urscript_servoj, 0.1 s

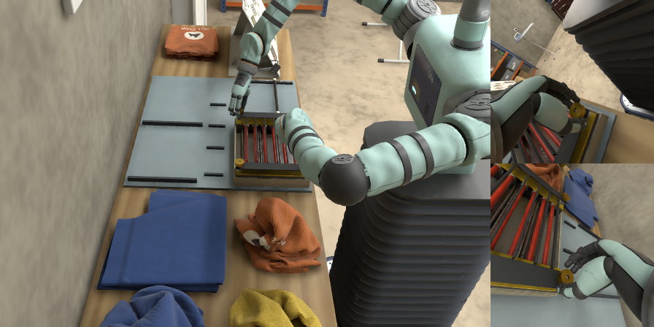R joints 108 58 -141 91 15 22 70, 527 -238 84, 2 0 -100, 50 87 1, 28, tips 11 18 105, 20 58 106, 5 58 105. L joints 80 42 -86 107 122 -56 -37, 346 0 82, 0 1 -100, 50 86 1, 26, tips 13 -20 104, 21 -59 106, 5 -59 105. Torso joints 260. Base. Camera 563 979 927, -4 -75 -66, -100 1 5
servoj([1.8919, 1.0185, -2.4678, 1.5935, 0.2565, 0.3796, 1.2249]) # right
rq_move(168) # right
set_thumb([0.011, 0.018, 0.105]) # right
set_index([0.020, 0.058, 0.106]) # right
set_middle([0.005, 0.058, 0.105]) # right
servoj([1.4018, 0.7262, -1.5076, 1.8624, 2.1222, -0.9751, -0.6425]) # left
rq_move(173) # left
set_thumb([0.013, -0.020, 0.104]) # left
set_index([0.021, -0.059, 0.106]) # left
set_middle([0.005, -0.059, 0.105]) # left
set_torso([0.260])
set_base([0.000, 0.000, 0.0000])

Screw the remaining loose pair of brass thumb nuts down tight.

servoj([1.7916, 0.9893, -2.3344, 1.3788, -0.2044, 0.8282, 1.0672]) # right
rq_move(183) # right
set_thumb([0.013, 0.021, 0.105]) # right
set_index([0.020, 0.053, 0.106]) # right
set_middle([0.006, 0.055, 0.106]) # right
servoj([1.4357, 0.8118, -1.5941, 2.0487, 1.5824, -0.7040, 0.0503]) # left
rq_move(186) # left
set_thumb([0.013, -0.023, 0.104]) # left
set_index([0.020, -0.054, 0.105]) # left
set_middle([0.005, -0.057, 0.105]) # left
set_torso([0.258])
set_base([0.000, 0.000, 0.0002])
